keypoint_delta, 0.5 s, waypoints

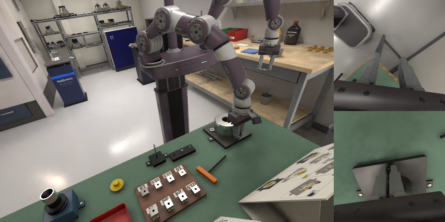R 261 526 566, 1 100 -1, -89 0 -46, 8. L 516 359 912, 0 100 1, 91 1 -41, 40. Base. Camera 1420, -6 54 84, 99 12 0

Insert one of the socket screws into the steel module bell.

R502500497493500498507500506 L500500500500500499501501500 B500500500
